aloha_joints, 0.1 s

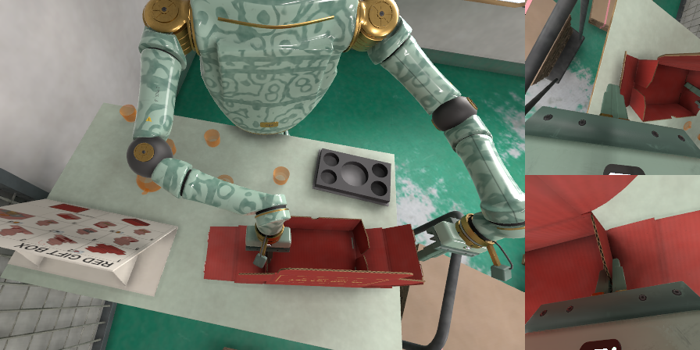R joints 81 14 -94 83 80 -90 109, 562 -41 23, 37 -4 -93, -11 -99 0, 2. L joints 65 46 -42 74 110 -106 41, 597 343 124, 20 -32 -93, -18 -94 28, 0. Torso joints 308. Base. Camera 660 -85 771, -43 6 -90, 8 100 4
[1.137, 0.811, -0.728, 1.294, 1.923, -1.853, 0.713, 0.00, 1.420, 0.248, -1.646, 1.445, 1.388, -1.573, 1.894, 0.02, 0.308, 0.000, 0.000, 0.000]

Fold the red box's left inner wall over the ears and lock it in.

[1.164, 0.807, -0.744, 1.323, 1.933, -1.874, 0.764, 0.00, 1.402, 0.240, -1.656, 1.428, 1.364, -1.553, 1.894, 0.00, 0.307, 0.000, 0.000, 0.000]
